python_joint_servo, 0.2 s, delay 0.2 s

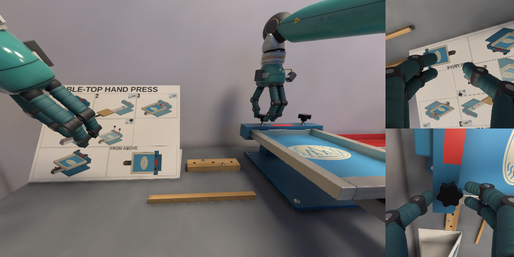R joints 90 50 -60 61 -94 98 22, 599 -256 993, 0 1 -100, -99 -14 0, 41, tips 0 -30 145, 12 28 147, -12 28 146. L joints 65 71 -42 135 68 -87 -37, 431 193 996, 45 -11 -88, 36 93 7, 34, tips 0 26 145, 12 -25 146, -12 -25 146. Torso joints 473. Base. Camera 201 -5 1071, 96 -5 -29, -5 -100 0
right.servo_j([1.564, 0.871, -1.047, 1.070, -1.645, 1.709, 0.376])
right.gripper.move(0.041)
right.move_thumb(0.000, -0.030, 0.145)
right.move_index(0.012, 0.028, 0.147)
right.move_middle(-0.012, 0.028, 0.146)
left.servo_j([1.134, 1.245, -0.735, 2.360, 1.181, -1.512, -0.649])
left.gripper.move(0.034)
left.move_thumb(0.000, 0.026, 0.145)
left.move_index(0.012, -0.025, 0.146)
left.move_middle(-0.012, -0.025, 0.146)
torso.move(0.473)
base.move(0.000, 0.000, 0.000)

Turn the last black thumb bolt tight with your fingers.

right.servo_j([1.576, 0.872, -1.070, 1.071, -1.628, 1.705, -0.584])
right.gripper.move(0.040)
right.move_index(0.012, 0.028, 0.146)
left.move_index(0.012, -0.024, 0.146)
left.move_middle(-0.012, -0.024, 0.146)
